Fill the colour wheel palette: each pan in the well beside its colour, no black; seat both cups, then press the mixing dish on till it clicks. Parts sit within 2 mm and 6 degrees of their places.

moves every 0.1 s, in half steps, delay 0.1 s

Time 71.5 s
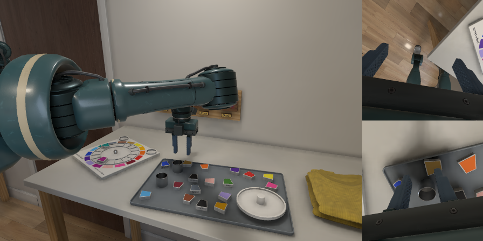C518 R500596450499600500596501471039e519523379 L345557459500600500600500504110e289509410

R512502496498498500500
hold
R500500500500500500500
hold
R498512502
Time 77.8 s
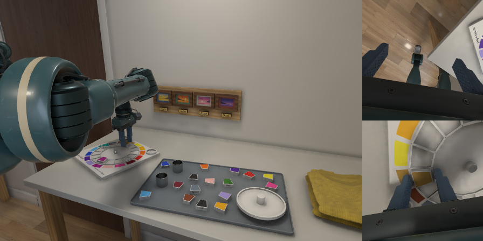C518 R436603489499600499461499408039e469528424 L345557459500600500600500504110e290510410

R516468492500492500500
R538474479500484500500
R563480466500472500500
R585490456498464500500
R599496448498458500500
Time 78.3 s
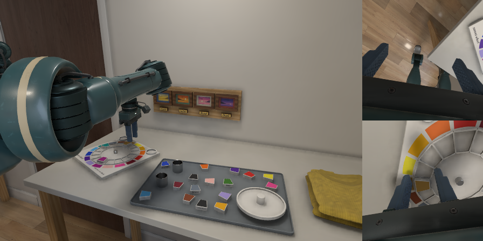C518 R447595484499600500477500403039e479522420 L345557459500600500600500504110e290510410

R605500443500454500500
R607500443500452500500
R607502443498452500500
R607502445498452500500
R605500445500452500500
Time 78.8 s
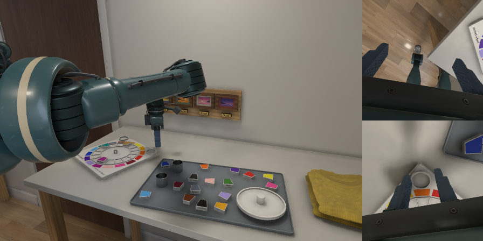C518 R476596469499600499521500402039e503521404 L345557459500600500600500504110e290510410

R607500445500452500500
R607500445500454500500e544500429
R605502445500452500500e538502431
R605502445500452500500e532506433
R607502445498452500500
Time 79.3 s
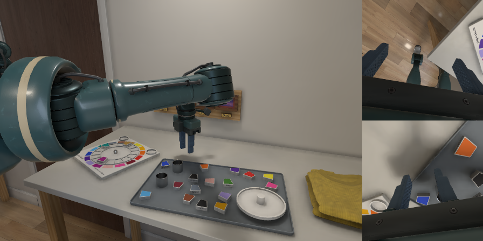C518 R505596454499600500561501421039e517522383 L345557459500600500600500504110e290510410

R607500445500452500500
R607502445500452500500
R603504448500454498500
R597506454500458498500
R577508462500466500500
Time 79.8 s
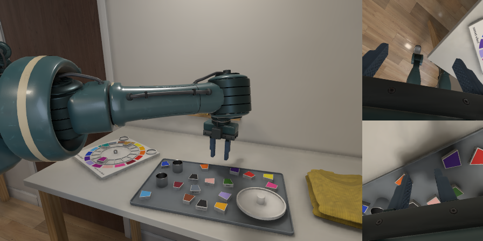C518 R534596439499600500589501454039e522524367 L345557459500600500600500504110e290510410

R551508473500476500500
R528506485500486500500
hold
hold
R500500502500500498500
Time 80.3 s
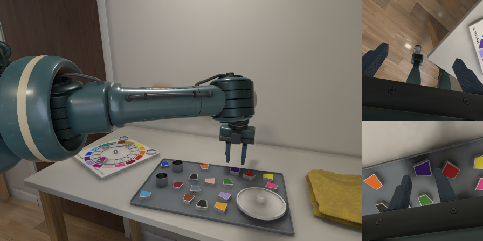C518 R544598434498600500595501469039e523525364 L345557459500600500600500504110e290510410

hold
R500500500
R498510498
R498528498
R500536498
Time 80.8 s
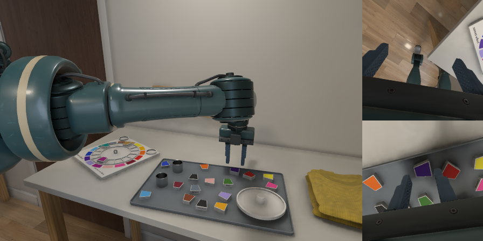C518 R544599434499600500595501469039e523525364 L345557459500600500600500504110e290510410

R500532498
R500524498
R500516500
R500508500
R500502500
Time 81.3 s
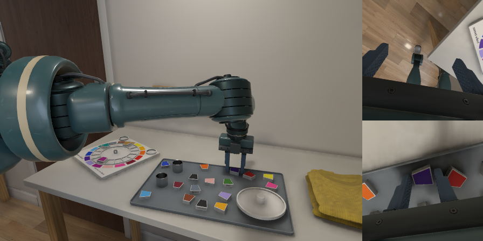C518 R544606434499600499595501469039e523526366 L345557459500600500600500504110e290510410

hold
R500500500500500500489
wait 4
R500500500500500500497
hold
hold
R500478500
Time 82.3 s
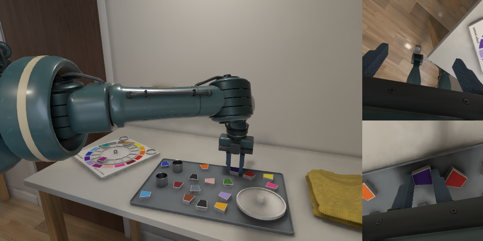C518 R544607433499600499595501469030e523526366 L345557459500600500600500504110e290510410

R498456500
R490450504500492500500
R476458507500480500500
R448470513500458500500
R424478518498438500500
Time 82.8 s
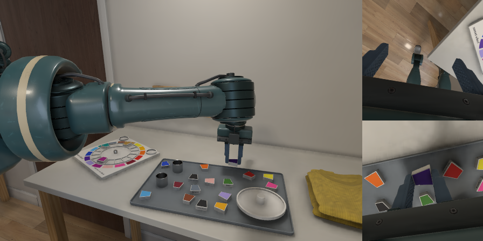C518 R541597434499600500597501475030e523525363 L345557459500600500600500504110e290510410

R406488520498424500500
R397496522500416502500
R393500525500412502500e495490530 Le500502500
R393502525498410502500
R395500525498412502500
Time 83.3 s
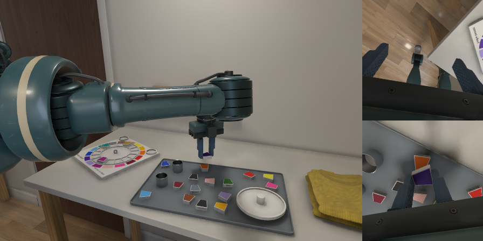C518 R516594440500600499589500545030e523524367 L345557459500600500600500504110e290510410

R395502523500412502500
R395500525500412502500
R393500525500412502500
R395500525500412502500e470486565
R395500523500412502500
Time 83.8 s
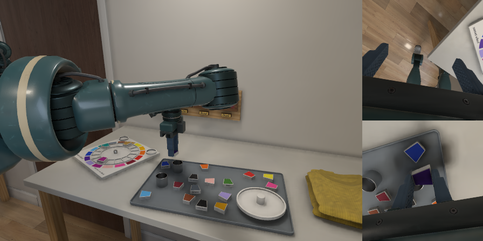C518 R487594447501600499525501597030e518523381 L345557459500600500600500504110e290510410

R395498525500412502500
R395500525500410502500
R395500527500412502500
R395500525500412502500
R395500525500412502500e434496568
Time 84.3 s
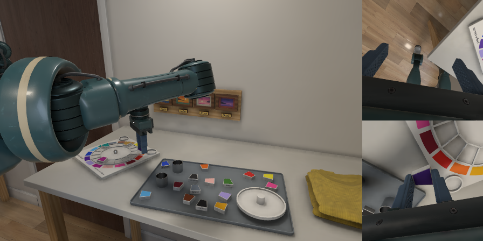C518 R458594453501600499445501583030e506521399 L345557459500600500600500504110e290510410

R397500524500412502500
R397500526500412502500
R395500525500410502500
R397502524502412502500
R407506522502420502500
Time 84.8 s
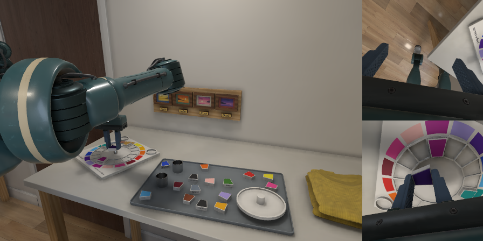C518 R429594460500600498401500514030e487521416 L345557459500600500600500504110e290510410

R424510520500436502500
R448516513500456500500
R474518507502476500500
R490518502
R500512500
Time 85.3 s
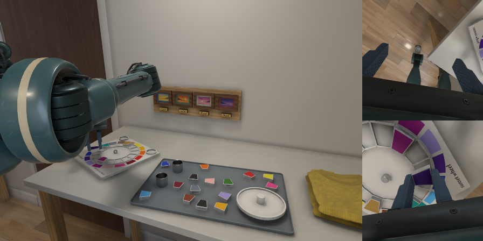C518 R411597464500600499407500464030e472525424 L345557459500600500600500504110e290510410

hold
hold
R500500500
R500502500
R500510500500500502500e500500500
R500520500e496502502
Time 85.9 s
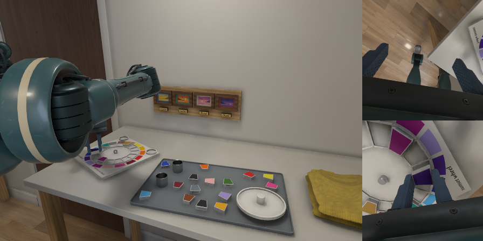C518 R411600464500600499407499462030e471526424 L345557459500600500600500504110e290510410

R500520500e498506500
R500514500
R500510500
R500508498
R500504500
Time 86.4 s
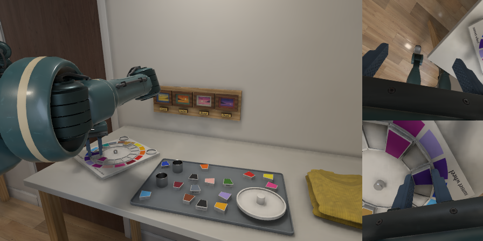C518 R411604464499600499407499462030e471527424 L345557459500600500600500504110e290510410

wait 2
R500502500500498500509
hold
R500502500500500500500
hold
R500490500
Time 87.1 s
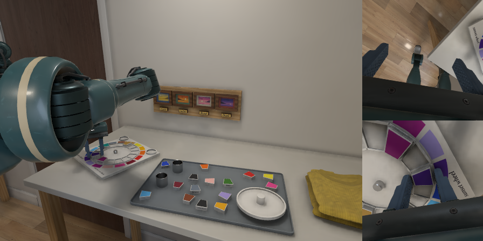C518 R411604464499600499408499462039e471527424 L345557459500600500600500504110e290510410

R500476500
R506466498500502500500
R516466496500504500500
R540474489500510500500
R570482482500518500500
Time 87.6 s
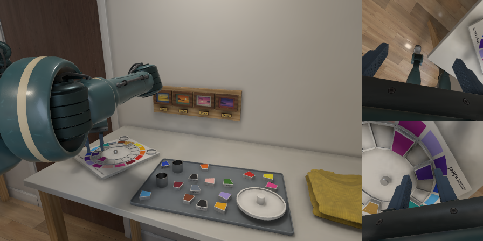C518 R412598464499600500407499463039e473524423 L345557459500600500600500504110e290510410

R595490474498526500500
R609494469498528500500
R615498469500530500500
R617500469500530500500
R617500469498530500500e576496428
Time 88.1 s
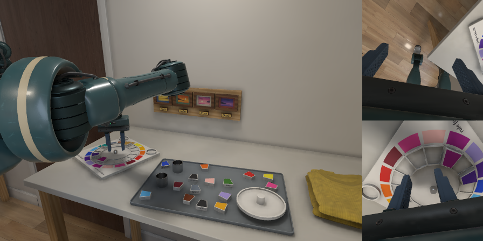C518 R438595457499600500401499485039e495522411 L345557459500600500600500504110e290510410

R617500469498530500500e568494424
R617500469500530500500
R615502469500530498500
R617500469498530498500
R617500469498530500500
